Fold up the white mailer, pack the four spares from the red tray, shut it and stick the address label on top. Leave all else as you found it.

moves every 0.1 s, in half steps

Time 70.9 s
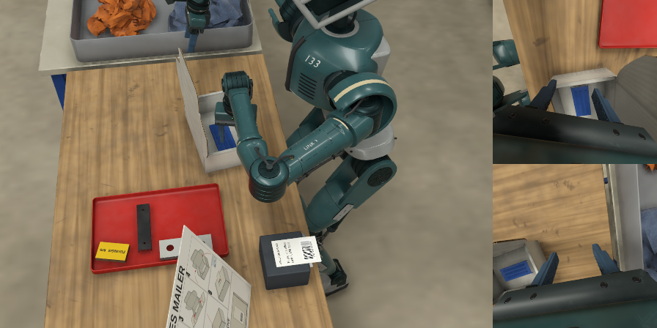C551 R459790613475597495482500598065e514748678 L500801516499600500401499512068e521754444

L544502375499550498500e612494407
L533504377499550498500e618494420
L510508380499554498500
L484508383499558498500
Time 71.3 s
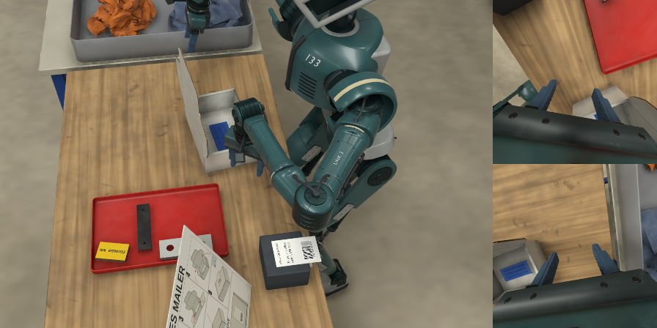C551 R459790613475597495482500598065e514747678 L506801491499600500412499547068e545753427

L452512392499558498500
L427514402499558498500
L410516414499558498500
L399516420497556500500
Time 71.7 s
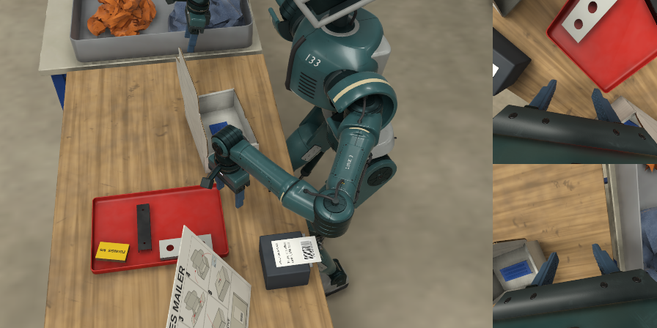C551 R459790613475597495482500598065e514747678 L493804470500600501439500579068e552754424

L396516422498554501500
L398520424498554501500
L407534429498552501500
L420546441498544501500
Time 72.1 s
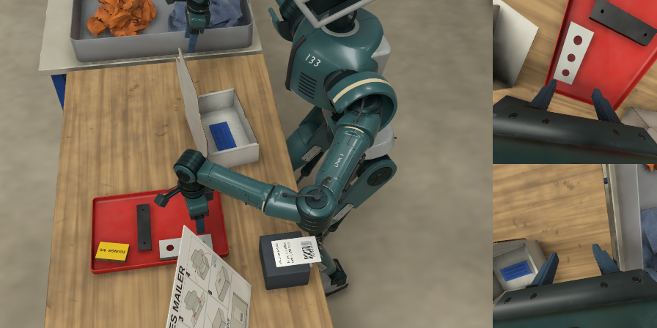C551 R459790613475597495482500598065e514747678 L472808454500600501473499596068e542755428

L452540464498526501500
L480526488
L497512500
hold
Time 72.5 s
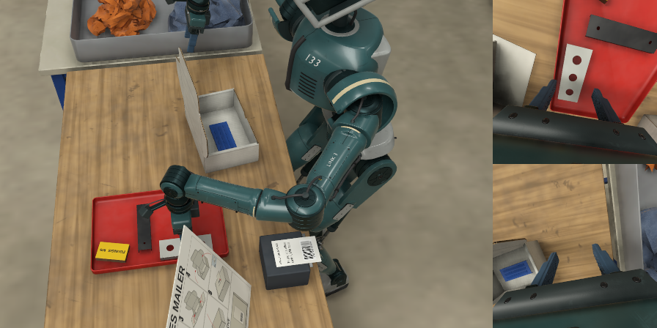C551 R459790613475597495482500598065e514747678 L466814450500600500484500599068e539758431

L500502500
hold
hold
hold
L497538500
